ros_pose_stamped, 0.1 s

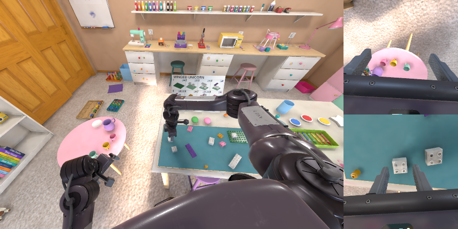R 501 -181 69, 0 0 -100, -97 24 0, 44. L 395 187 157, 27 -3 -96, -56 81 -18, 110. Base. Head -22 48. Camera 128 -29 731, 62 -25 -75, -38 -93 0
right_pose: {position: {x: 0.5012, y: -0.1807, z: 0.0689}, orientation: {x: 0.615, y: -0.788, z: 0.002, w: 0.001}}
right_gripper: {position: 0.0445}
left_pose: {position: {x: 0.3951, y: 0.1865, z: 0.1572}, orientation: {x: -0.302, y: 0.943, z: -0.057, w: 0.126}}
left_gripper: {position: 0.1100}
base: {forward: 0.0000, left: 0.0000, turn_left: 0.000}
head: {pan: -0.386, tilt: 0.838}

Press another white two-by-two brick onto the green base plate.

right_pose: {position: {x: 0.5018, y: -0.1764, z: 0.0681}, orientation: {x: 0.616, y: -0.788, z: 0.001, w: 0.000}}
left_pose: {position: {x: 0.3951, y: 0.1863, z: 0.1572}, orientation: {x: -0.302, y: 0.943, z: -0.057, w: 0.126}}
head: {pan: -0.388, tilt: 0.839}
